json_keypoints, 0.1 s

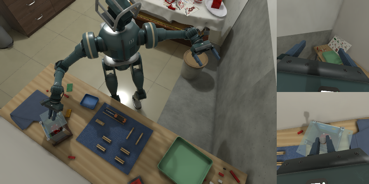R 427 -564 188, 56 -44 -71, -62 -78 -1, 21. L 441 451 523, 98 16 -13, 16 -99 1, 110. Base. Camera 965 -102 1308, -47 12 -88, 23 97 1
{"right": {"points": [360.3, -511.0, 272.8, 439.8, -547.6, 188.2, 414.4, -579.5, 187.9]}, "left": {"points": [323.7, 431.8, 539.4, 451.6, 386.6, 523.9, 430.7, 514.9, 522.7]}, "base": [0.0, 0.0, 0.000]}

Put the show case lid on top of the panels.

{"right": {"points": [363.4, -513.8, 270.9, 436.5, -558.5, 186.3, 424.0, -574.1, 186.2]}, "left": {"points": [323.6, 431.9, 539.4, 451.5, 386.7, 523.9, 430.6, 515.0, 522.7]}, "base": [0.1, 0.3, 0.000]}
